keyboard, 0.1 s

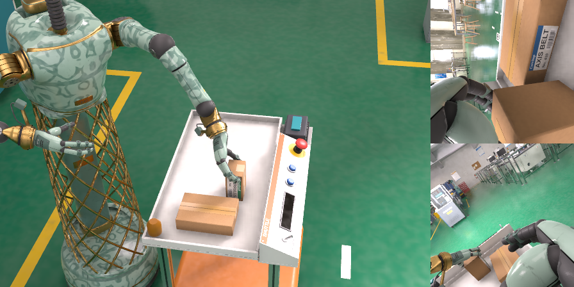R -387 906 1146, 73 25 63, 62 14 -78, 81, tips 13 -10 103, 18 89 104, 3 90 105. L 21 1094 1199, 64 76 -11, 18 0 98, 68, tips 13 2 104, 18 -79 105, 3 -79 105. Camera 1954, -2 64 77, 100 4 0

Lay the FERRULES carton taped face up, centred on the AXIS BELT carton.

L> x16 thumb 0 -3 1 index 0 3 0 middle 0 2 0
